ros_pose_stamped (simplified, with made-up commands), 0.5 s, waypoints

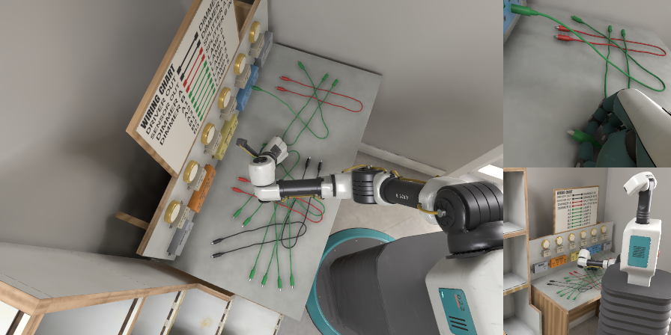R 355 -549 775, 22 -29 -93, -81 -59 0, 1, tips 18 35 105, 19 57 107, 7 44 65, -10 41 58, -21 40 53. Base. Camera 403 -122 1985, 1 -29 -96, -99 15 -6
pose: {position: {x: 0.3546, y: -0.5494, z: 0.7752}, orientation: {x: 0.877, y: -0.444, z: 0.164, w: 0.080}}
gripper: {position: 0.0005}
thumb: {thumb_x: 0.0177, thumb_y: 0.0349, thumb_z: 0.1053}
index: {index_x: 0.0190, index_y: 0.0570, index_z: 0.1070}
middle: {middle_x: 0.0066, middle_y: 0.0438, middle_z: 0.0652}
ring: {ring_x: -0.0099, ring_y: 0.0406, ring_z: 0.0581}
little: {little_x: -0.0215, little_y: 0.0400, little_z: 0.0529}
base: {forward: 0.0000, left: 0.0000, turn_left: 0.000}

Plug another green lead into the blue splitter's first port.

pose: {position: {x: 0.3546, y: -0.5496, z: 0.7877}, orientation: {x: 0.877, y: -0.444, z: 0.163, w: 0.080}}
gripper: {position: 0.0009}
thumb: {thumb_x: 0.0187, thumb_y: 0.0434, thumb_z: 0.1017}
index: {index_x: 0.0197, index_y: 0.0493, index_z: 0.1041}
middle: {middle_x: 0.0066, middle_y: 0.0437, middle_z: 0.0641}
ring: {ring_x: -0.0099, ring_y: 0.0426, ring_z: 0.0559}
little: {little_x: -0.0216, little_y: 0.0414, little_z: 0.0511}
base: {forward: 0.0001, left: 0.0001, turn_left: 0.000}
